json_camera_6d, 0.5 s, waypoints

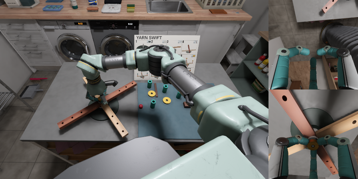R -179 56 691, 0 65 76, -36 71 -60, 23, tips 0 -21 132, 17 10 132, -15 10 131. L -435 125 338, 0 64 77, 91 -33 27, 22, tips 0 19 133, 17 -10 133, -16 -10 133. Base. Head -24 50. Camera 635, 0 -64 -77
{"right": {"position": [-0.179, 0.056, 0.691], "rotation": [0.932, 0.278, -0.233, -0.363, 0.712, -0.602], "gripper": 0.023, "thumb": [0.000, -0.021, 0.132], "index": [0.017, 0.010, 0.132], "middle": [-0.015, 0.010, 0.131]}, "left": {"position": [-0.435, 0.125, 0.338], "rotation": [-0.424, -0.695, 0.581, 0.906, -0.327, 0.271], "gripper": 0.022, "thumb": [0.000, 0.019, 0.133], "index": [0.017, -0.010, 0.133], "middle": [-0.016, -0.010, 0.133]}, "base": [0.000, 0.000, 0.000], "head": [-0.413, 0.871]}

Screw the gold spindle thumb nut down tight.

{"right": {"position": [-0.178, 0.055, 0.691], "rotation": [0.915, 0.309, -0.258, -0.402, 0.700, -0.590], "gripper": 0.025, "thumb": [0.000, -0.022, 0.132], "index": [0.018, 0.011, 0.132], "middle": [-0.017, 0.011, 0.132]}, "left": {"position": [-0.434, 0.125, 0.338], "rotation": [-0.423, -0.696, 0.580, 0.906, -0.326, 0.270], "gripper": 0.023, "thumb": [0.000, 0.019, 0.133], "index": [0.017, -0.009, 0.133], "middle": [-0.016, -0.010, 0.133]}, "base": [0.001, 0.000, 0.000], "head": [-0.413, 0.871]}
